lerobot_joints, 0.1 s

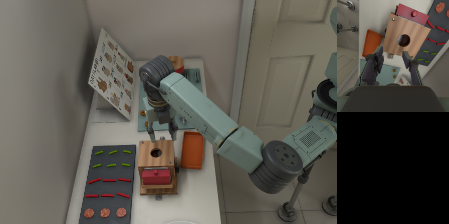R joints -42 108 73 91 71 105 28, 728 -62 931, 0 0 -100, 99 13 0, 49. Torso joints 529. Camera 781 599 1728, -8 -68 -73, -98 17 -5
{"j1.pos": -41.6, "j2.pos": 107.9, "j3.pos": 73.0, "j4.pos": 91.2, "j5.pos": 71.2, "j6.pos": 105.5, "j7.pos": 27.7, "grip.pos": 41, "t1.pos": 529.1}

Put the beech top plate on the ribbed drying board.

{"j1.pos": -46.2, "j2.pos": 106.8, "j3.pos": 72.2, "j4.pos": 93.4, "j5.pos": 71.4, "j6.pos": 105.7, "j7.pos": 44.2, "grip.pos": 41, "t1.pos": 530.0}
